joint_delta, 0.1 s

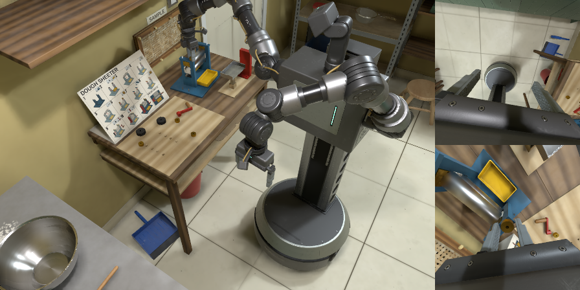R joints 34 133 -79 89 -54 35 80, 35 -778 208, -1 0 -100, 32 95 0, 33. L joints 142 -9 -136 84 -38 57 -172, 528 7 328, 0 0 -100, 0 -100 0, 110. Torso joints 690. Base. Camera 1096 407 1213, -49 -48 -73, -66 75 -5

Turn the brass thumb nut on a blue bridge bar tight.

R448512476514586522260500 L501500499498500502499500 T499 B500500500
